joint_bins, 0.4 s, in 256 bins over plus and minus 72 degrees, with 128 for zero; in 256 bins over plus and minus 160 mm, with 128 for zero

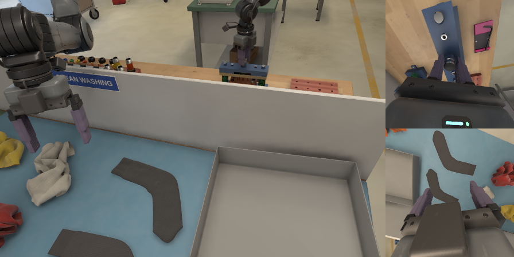R joints 25 -2 -1 92 -6 -103 7, 598 -221 386, 24 0 -97, 0 -100 0, 94. L joints 7 81 -104 124 10 -43 122, 10 353 169, 0 0 -100, -60 80 0, 30. Torso joints 784. Base. Camera 1017 15 727, -75 6 -66, 16 98 -9

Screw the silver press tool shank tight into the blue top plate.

128 128 128 128 128 128 128 255 126 128 130 128 128 128 156 4 128 128 128 128
